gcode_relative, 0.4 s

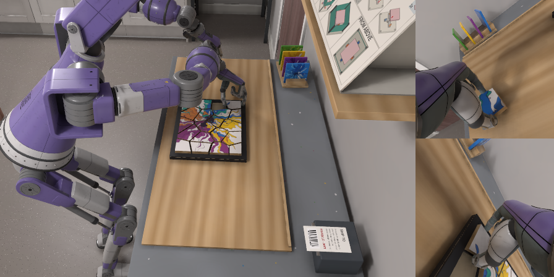R 583 54 40, -6 -43 -90, 98 -17 1, 35, tips 15 12 125, 15 81 125, 6 45 63, -10 42 56. L 558 363 40, 0 0 -100, -98 20 0, 31, tips 15 -14 124, 15 -75 125, 7 -44 64, -10 -41 57. Base. Camera 247 -1088 986, 14 71 -69, 98 -20 0

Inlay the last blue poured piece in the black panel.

T1 G91 G1 X-20.5 Y-51.5 Z35.2 A4.1 B-0.5 C3.1 S41.6
T1 M100 (thumb) 0.0 -3.4 0.0
T1 M100 (index) 0.0 3.3 0.0
T1 M100 (middle) 0.0 -0.6 7.7
T1 M100 (ring) 0.0 -2.9 7.0
T2 G91 G1 X-7.2 Y-63.1 Z25.3 A0.4 B1.5 C19.3 S16.1
T2 M100 (middle) 0.0 -0.6 -0.9
T2 M100 (ring) 0.0 -1.2 -1.1
